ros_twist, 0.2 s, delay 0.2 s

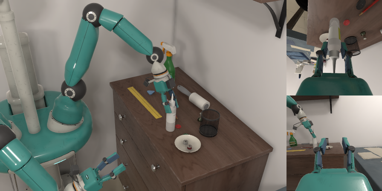R 500 234 124, 0 91 42, 100 0 -1, 48. L 306 552 136, 37 18 -91, -43 90 0, 38. Camera 1227 1 899, -76 35 -55, 42 91 0

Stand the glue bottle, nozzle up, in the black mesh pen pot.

right_twist: {linear: {x: 0.000, y: 0.000, z: 0.000}, angular: {x: 0.00, y: 0.00, z: 0.00}}
right_gripper: {position: 0.048}
left_twist: {linear: {x: 0.002, y: 0.002, z: 0.027}, angular: {x: 0.00, y: 0.00, z: 0.00}}
left_gripper: {position: 0.032}
